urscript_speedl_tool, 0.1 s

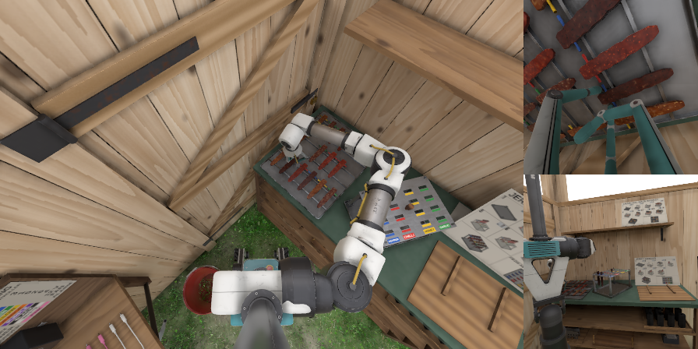R 162 1016 546, 18 97 18, -95 12 28, 52, tips 0 -27 199, -38 -22 122, -23 14 199. Base. Camera 1035, 0 91 41, 100 0 0

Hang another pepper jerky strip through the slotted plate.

speedl(in_tool([0.001, 0.002, 0.004, 0.00, 0.00, 0.00]), a=5)
rq_move(182)
set_thumb([0.000, 0.011, 0.010])
set_index([0.000, 0.000, 0.000])
set_middle([0.018, -0.011, -0.002])
set_base([0.000, 0.000, 0.00])
